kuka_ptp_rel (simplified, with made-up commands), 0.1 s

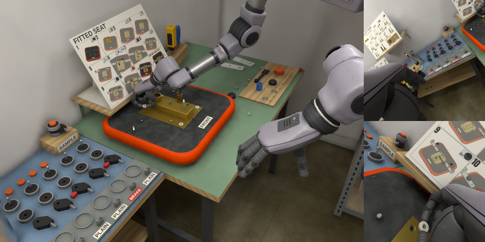R joints 5 10 62 -26 -43 63, 472 -430 71, 3 -1 -100, 69 -72 3, 7, tips 15 29 108, 22 58 110, 5 44 72, -11 40 64, -27 38 58. L joints 10 36 124 52 -89 -18, 475 325 399, 6 7 -100, -74 67 0, 96, tips 15 12 123, 26 -105 124, 5 -106 125, -16 -106 122, -40 -102 103. Torso joints 653. Base. Camera 841 666 893, -35 -71 -62, -89 46 -3

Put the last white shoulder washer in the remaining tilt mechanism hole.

R: PTP_REL {A1 1.13, A2 -0.51, A3 -2.57, A4 -1.32, A5 1.29, A6 1.08}
R: GRIP(6.4)
L: PTP_REL {A1 0.07, A2 0.02, A3 -0.06, A4 0.02, A5 -0.01, A6 -0.03}
